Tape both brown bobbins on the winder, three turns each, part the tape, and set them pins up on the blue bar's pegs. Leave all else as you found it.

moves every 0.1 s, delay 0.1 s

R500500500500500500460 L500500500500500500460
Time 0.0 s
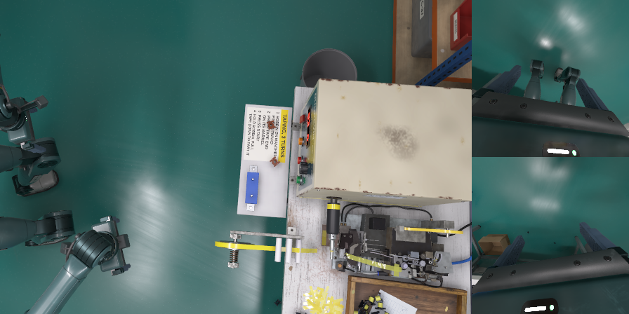C581 R420775235501600500472500596110e371731179 L353787313500600500527500404110e329740383

R496501508500499499460 L499497507500500499460
R489502520501498498460 L498493519501501496460
R483502532501498497460 L497489530502501494460
R478503540501497497460 L496486538502501493460
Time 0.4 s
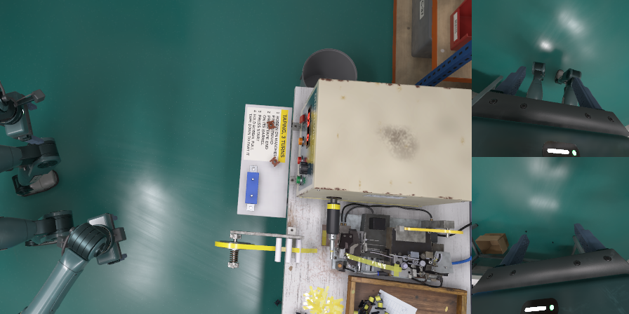C581 R417776241503600501470500595086e372731179 L353785318504600501526500404088e325740386

R476504546502496496461 L495484543502501492460
R475504547502497496500 L495483545502501491460
R474504548502497496500e510495524 L495483546502501491460
R474504548502496496500 L495483547502502491460
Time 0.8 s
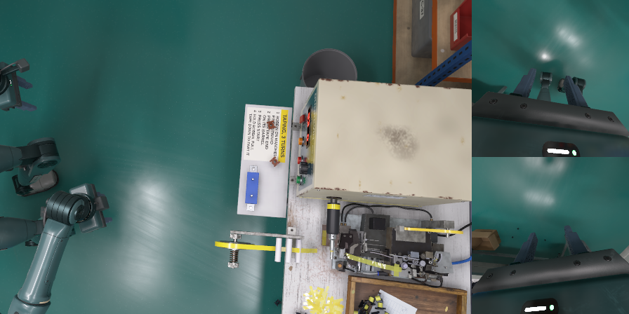C581 R406777261508600503465500594050e376731187 L351778337516599504525500403052e308738398

R474504548502496496500 L494483547503502491460
R475504547503496496500 L495483545503501491462
R475504547503496496500 L495482546502501492500
R474504548502496496500 L494482547502501492500
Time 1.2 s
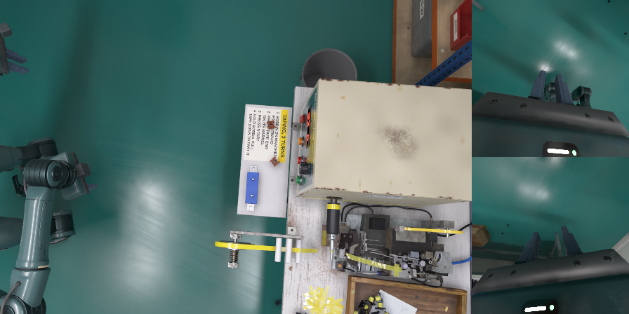C581 R395779281514599507460499591043e380729200 L348770357530595506522499403016e284738405

R474504548502497496500 L494484544503501491500
R476503547502497496500 L495486538503501492500
R475504548502496496500e499496544 L497487532502501494500
R474504548502496496500e495494547 L497490525501501495500
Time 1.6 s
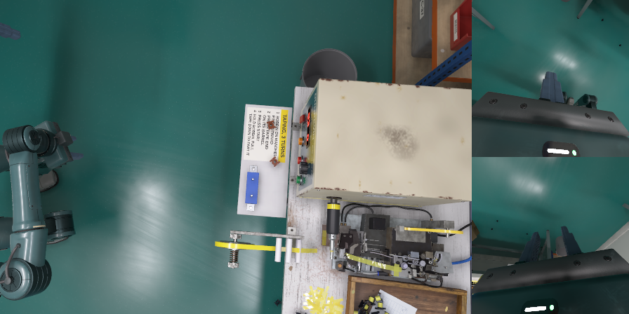C581 R383781303520597511455499589043e382729219 L346763375541591509521500402000e264739405

R475503547502496496500e493498545 L498494515
R475503548503496496500e490500546
R475504546503497496500 L501500501
R477504542502497496500
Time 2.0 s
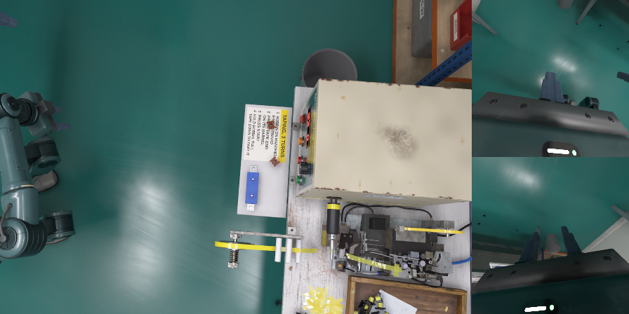C581 R371783323525596515450500586043e379727240 L345761380544589509520500402000e257740404

R481503535502497497500
R486502527501497498500
R491501516
R496500507501500499500
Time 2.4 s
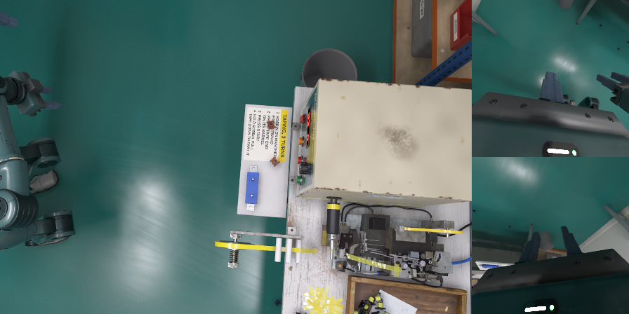C581 R364784337528594518446500584043e372728255 L345761380544589509520500402000e258740404

hold
hold
hold
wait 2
B504500499
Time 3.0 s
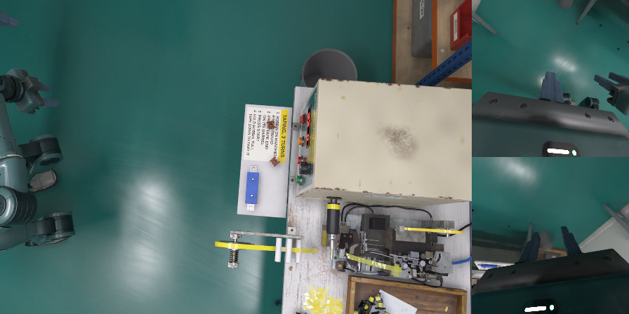C581 R363784338529594518447500585043e371728257 L345761380544589509520500402000e258740404

B512499497
B520498494
B527497492
L500500500 B534497491
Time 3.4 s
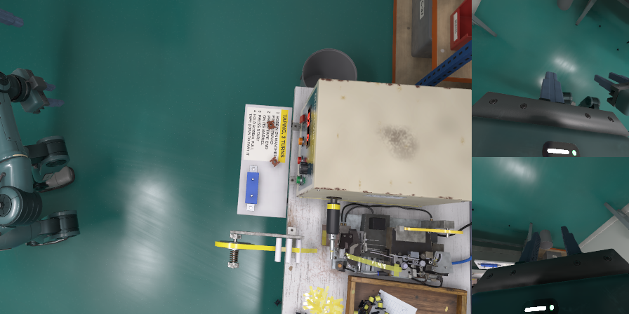C581 R368784338529594518447500585043e376728257 L351761381544589508519500402000e263740405

B541496489
B548495487
B553494485
B557494484
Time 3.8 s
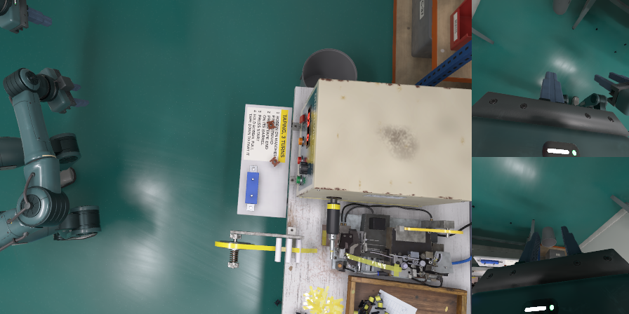C581 R388784338530594517450500587043e393728256 L372761381545589507516500401000e285740409

B560494483
B565493482
B568493481
B570493480
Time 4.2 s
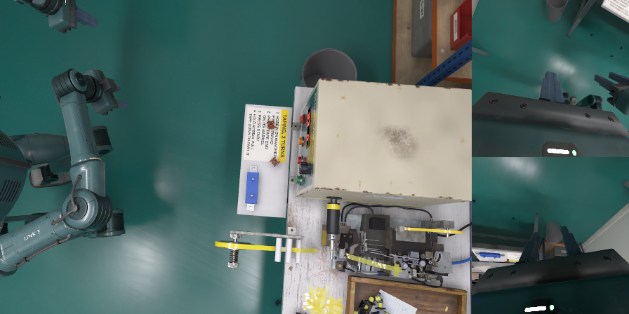C581 R417784337531594516455500589043e418728255 L404761381545589505511500401000e318740412

B571492480
B571492480
B569493481
B567493481
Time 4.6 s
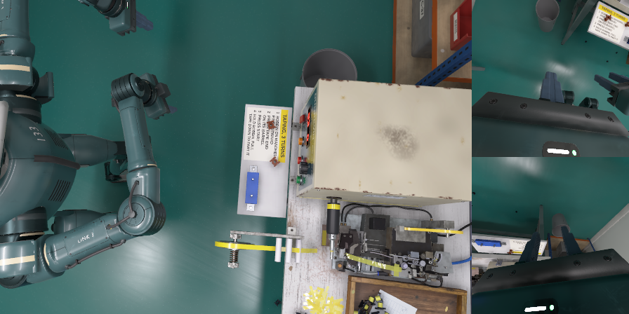C581 R452784333531594514460500592043e448728251 L442761378545589502504500400000e358740415

B565493482
B562493483
B557494484
B552495485
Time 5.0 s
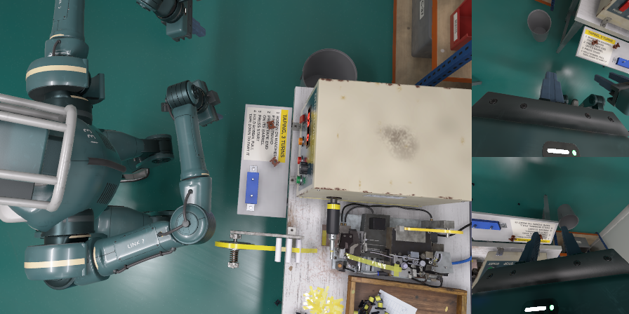C581 R484784328532594512466500594043e475728247 L476761373545589499499500400000e395740415

B547495487
B542496489
B536497490
B528497492
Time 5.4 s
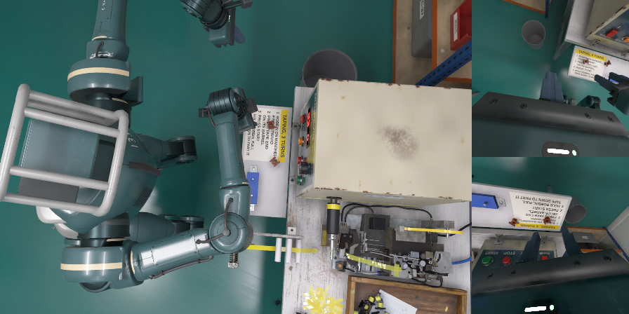C581 R508784323532594511469500595043e495728242 L501761368545589497495500400000e422740413

B520498494
B513499496
hold
hold
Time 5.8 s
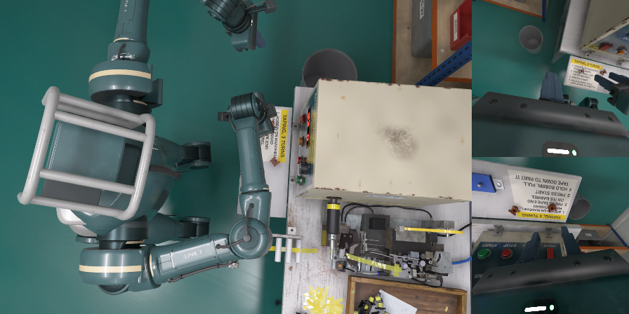C581 R518784321533594510471500596043e504728240 L513761366545589497493500400000e434740413

hold
hold
hold
hold
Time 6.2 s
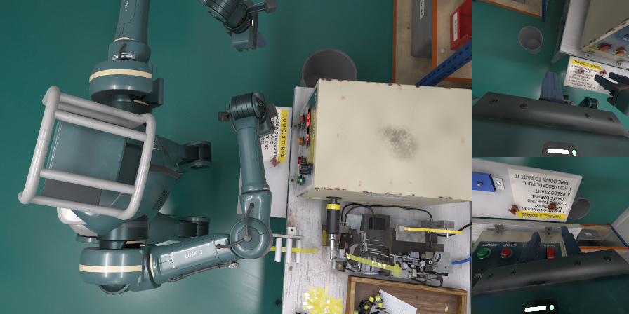C581 R518784321533594510471500596043e504728240 L513761366545589497493500400000e434740413

R503510503
R507522506
R510531509
R510535509
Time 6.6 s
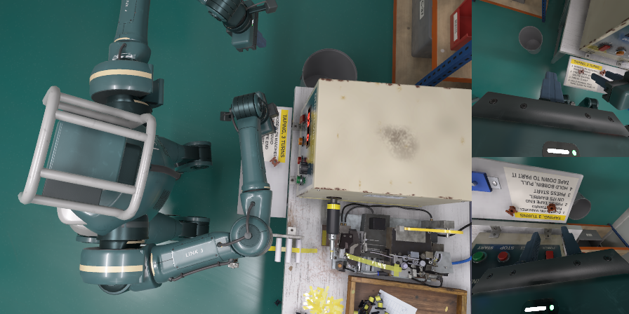C581 R520789322533594510471500596043e504730241 L513761366545589497493500400000e434740413

R508536507
R505534504
R502527501
R500520500500500500500
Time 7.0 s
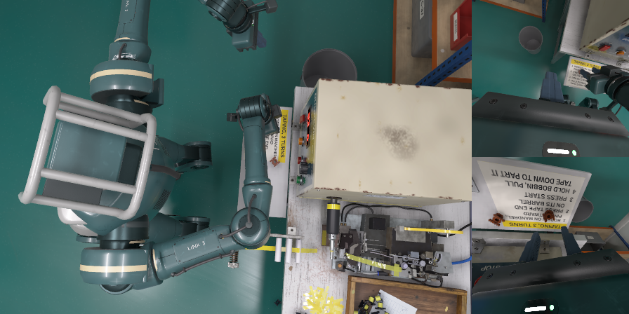C581 R523804325533594510471500596043e504739245 L513761366545589497493500400000e434740413

R499511501
hold
hold
R501500499
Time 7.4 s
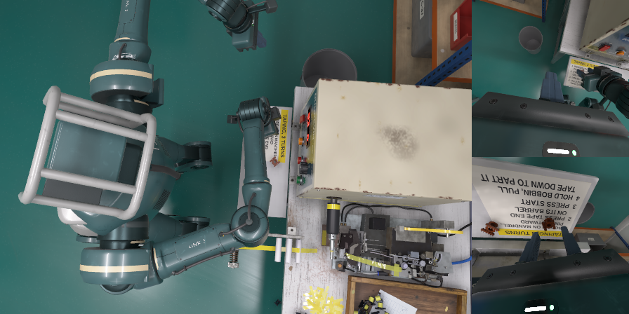C581 R523809325533594510471500596043e504742246 L513761366545589497493500400000e434740413

hold
hold
hold
R500507500500499501492
R500514500
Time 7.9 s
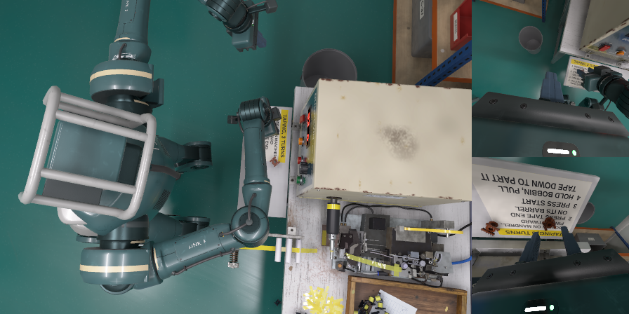C581 R523809325533594510471500596043e504742246 L513761366545589497493500400000e434740413

R500516500
R499514500
R500508499
hold
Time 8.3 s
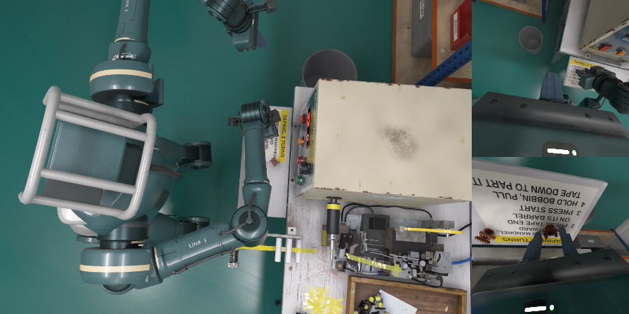C581 R523815325532594510470500596035e504745246 L513761366545589497493500400000e434740413

R500500500
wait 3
R500500500500500500493
hold
hold
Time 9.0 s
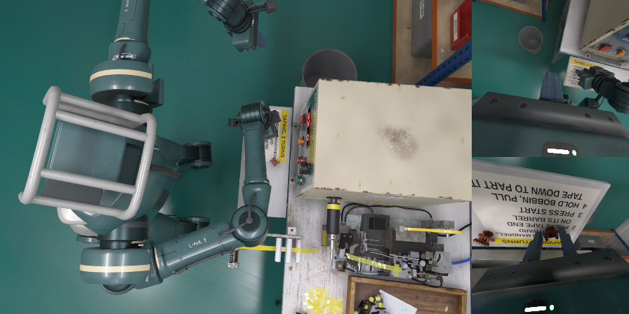C581 R523816325532594510470500596029e504745246 L513761366545589497493500400000e434740413

R500500500500500500493
hold
R500500500500500500493
hold
R500500500500500500493
R500494500
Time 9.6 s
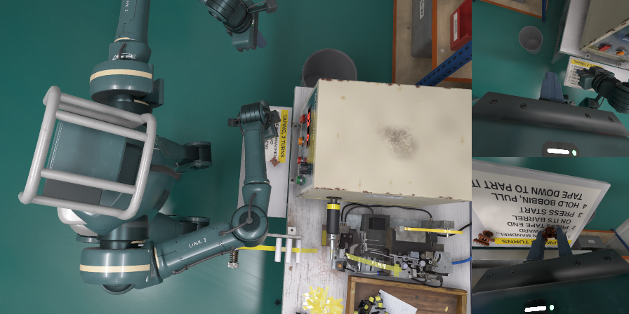C581 R523816325532594510470500596023e504745246 L513761366545589497493500400000e434740413

R500483500
R499474495501501501500
R498469487503504504500
R496468478505507507500
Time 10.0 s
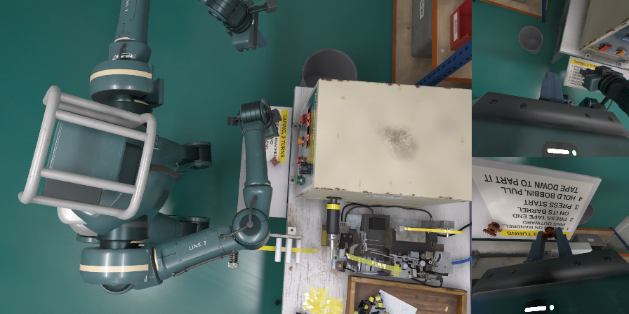C581 R523808323531595511472498596023e504742244 L513761366545589496493500400000e434740413

R494472470507510509500
R493474466508511511500
R493475465508511512500
R493474464508512511500
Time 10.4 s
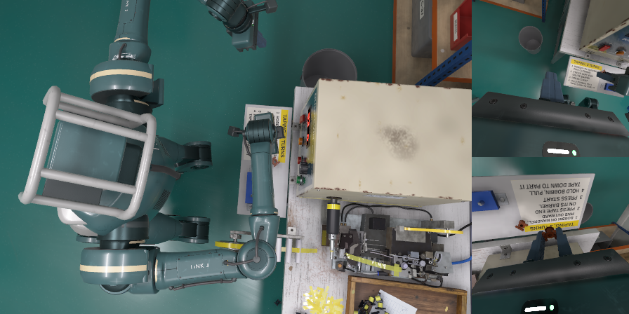C581 R521795310519597518487485598023e508737228 L513761366545589496493500400000e434740413

R493475465509512511500
R493475465509512511500
R493475465508512512500
R493475465508511512500
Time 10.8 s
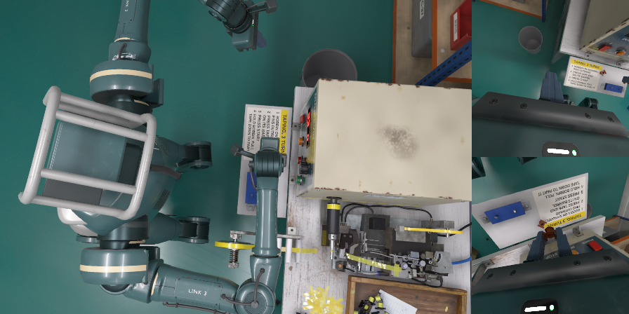C581 R518784295507596528509471595023e507736206 L513761366545589496493500400000e434740413

R494475465509511511500
R496477464509512511500
R498480463508512511500
R499484461508511511500
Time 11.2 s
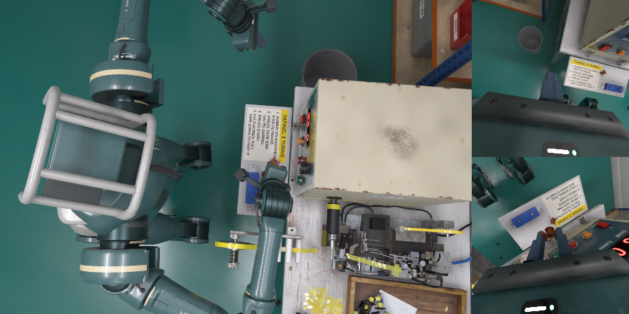C581 R516773279498591540531462587023e500737187 L513761366545589496493500400000e434740413

R501487459508511511500
R502488459509511511500
R503489459509511511500
R504489459508511511500
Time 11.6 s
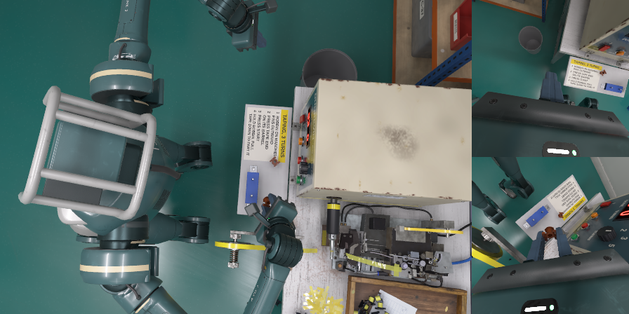C581 R516767261491584553552458575023e489740169 L513761366545589496493500400000e434740413

R504489459508511511500
R506490460508512511500
R510492462508512511500e475500482
R517496465509511511500 L501501492500500499500
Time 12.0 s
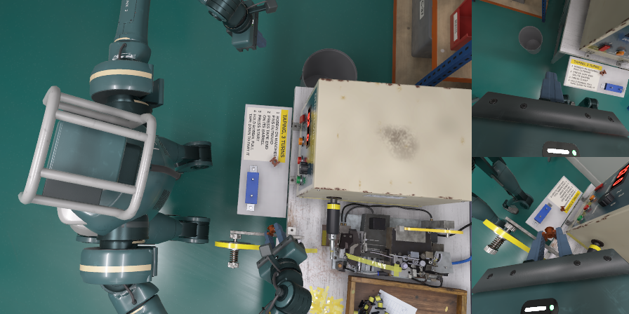C581 R519763243488575565571460559023e476743157 L513761366545589496493500400000e434740413

R524500467509511511500 L503502478500501498500
R528504469508512511500 L505503465500502497500
R531505471508512511500 L505503458499502496500
R533506472509512511500 L505503455499502495500
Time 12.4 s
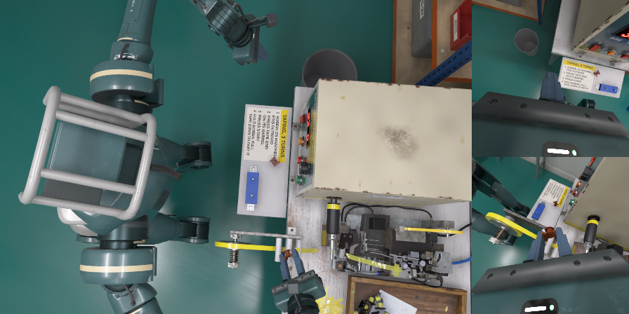C581 R530763229488563577586467540023e470745154 L514762355548588496491500400000e440739412

R533507473509511510500 L505504454499503495500
R533508473508511510500 L505504454499503496500
R532509476508512510500 L505504454499503496500e544496481
R530514484508512511500 L506504454499502495500e544495478
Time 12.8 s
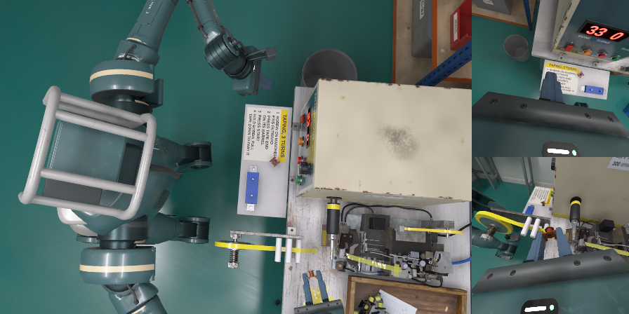C581 R545766217493551586595478521023e474748157 L516763335554584493487500401000e458739407

R527520494508512511500 L505503453499502495500e545495473
R522525504508511510500 L505503455499503496500
R518527509507510509500 L505503455499503496500
R514523510505508507500 L504503460499502496500
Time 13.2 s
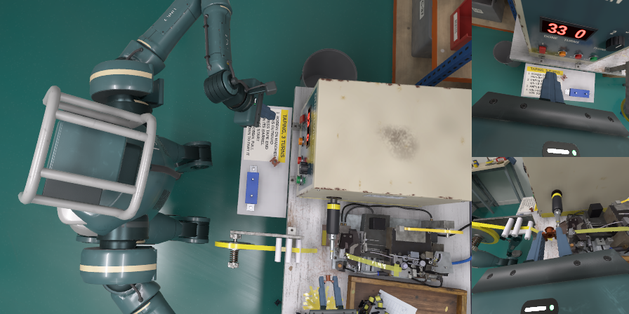C581 R556775216500539592600493502023e479753161 L519765315559580490483500401000e478737396

R510517508504506505500 L503502469499502496500
R506510506503504503500 L502502480
R503505503 L501501491
hold
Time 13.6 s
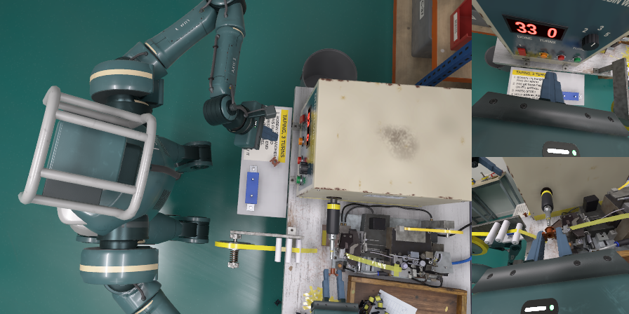C581 R560781219505534594600500494023e481758164 L520766303562577488481500402000e489737384

hold
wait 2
R500500501
R499500503
R499501505
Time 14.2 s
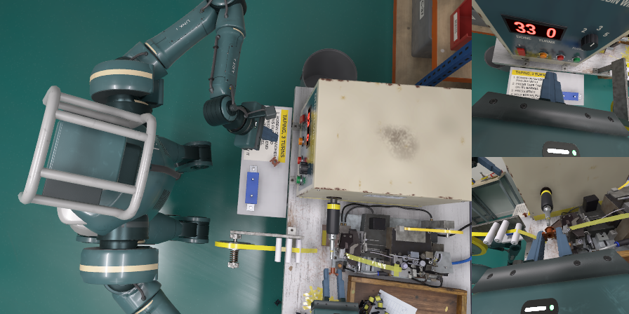C581 R560782219505534594600500494023e481758164 L520766303562577488481500402000e490737384

R500501505
R500501505
R499500505
R499501505
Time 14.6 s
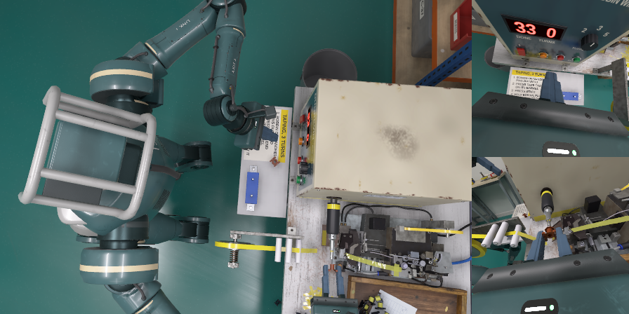C581 R559782222505534594600500494023e481758164 L520766303562577488481500402000e490737384

R500501505
R500502505
R500502504
R500503504
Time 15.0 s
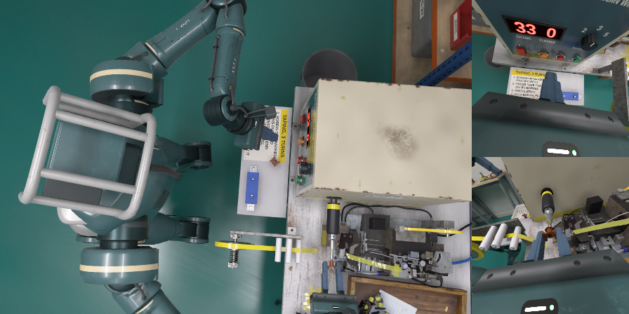C581 R559783224505534594600500494023e481759164 L520766303562577488481500402000e490737384

R500504504
R500504504
R501504504
R500500500500500500500
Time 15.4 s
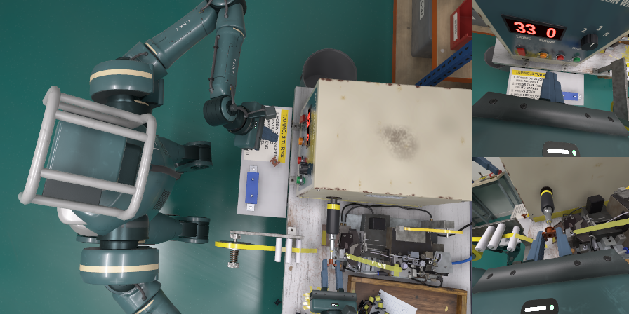C581 R559784225506534594600500494023e481759164 L520766303562577488481500402000e490737384

hold
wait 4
R500499500
R500499502
R500499505
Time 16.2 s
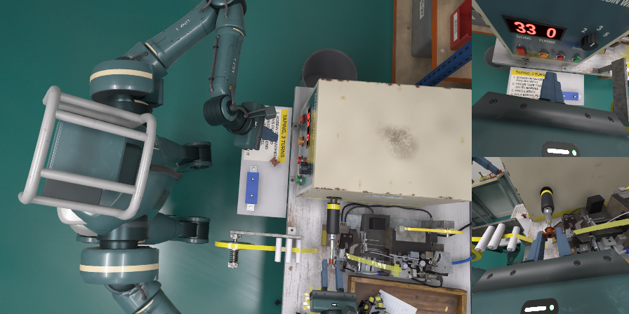C581 R559784225506534594600500494023e481760164 L520766303562577488481500402000e490737384

R500500506
R500500506
R500500507
R500500508
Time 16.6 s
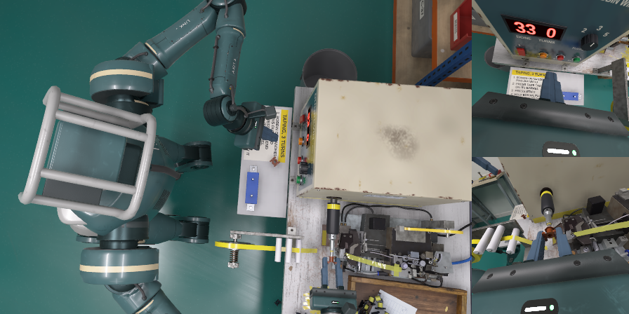C581 R559784226506534594600500494023e481760165 L520766303562577488481500402000e490737384

R500500508
R500500507
R500500507
R500500507
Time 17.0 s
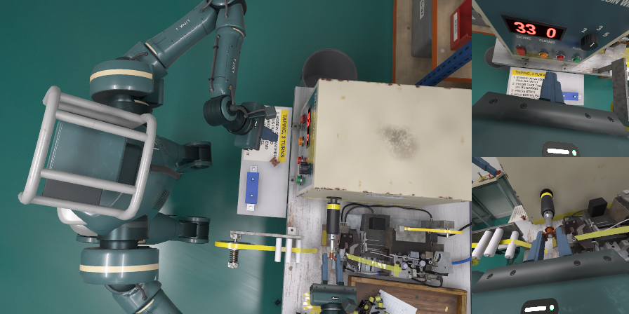C581 R559784229506534594600500494023e482760165 L520766303562577488481500402000e490737384

R500500508
R500500508
R500500500500500500500
R500500500
